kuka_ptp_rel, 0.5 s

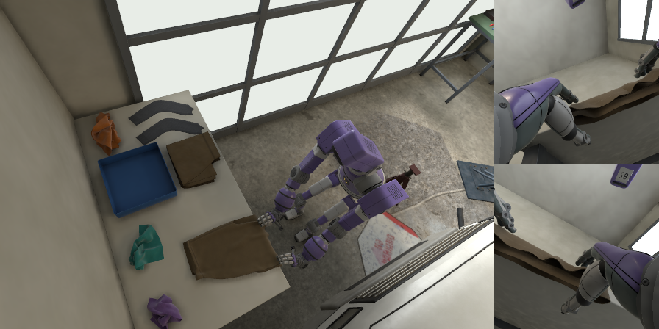R joints 54 -1 -57 34 -133 -87 156, 562 0 -24, 98 14 12, -11 -1 99, 83, tips 15 -2 125, 21 96 126, 4 97 125, -13 97 122. L joints 44 0 20 44 150 -83 -152, 560 190 -25, 95 -30 11, 11 -3 -99, 75, tips 15 -5 125, 21 -91 128, 4 -97 125, -13 -97 122. Torso joints 368. Base. Camera 1005 236 1469, -33 -36 -87, -88 45 15

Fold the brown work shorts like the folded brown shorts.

R: PTP_REL {A1 4.55, A2 -5.72, A3 -2.35, A4 -15.41, A5 2.08, A6 -7.96, A7 5.61}
R: GRIP(58.2)
R: SET_thumb({thumb_x 0.2, thumb_y 13.9, thumb_z 1.2})
R: SET_index({index_x 0.0, index_y -11.1, index_z 0.4})
R: SET_middle({middle_x 0.1, middle_y -7.9, middle_z 0.0})
R: SET_ring({ring_x 0.3, ring_y -7.0, ring_z -0.4})
L: PTP_REL {A1 6.67, A2 0.60, A3 5.05, A4 -13.07, A5 -3.83, A6 -9.33, A7 -2.56}
L: GRIP(66.8)
L: SET_thumb({thumb_x 0.0, thumb_y -13.9, thumb_z 0.5})
L: SET_index({index_x -0.2, index_y 5.8, index_z 0.7})
L: SET_middle({middle_x 0.1, middle_y 5.8, middle_z 0.0})
L: SET_ring({ring_x 0.1, ring_y 6.4, ring_z -0.1})
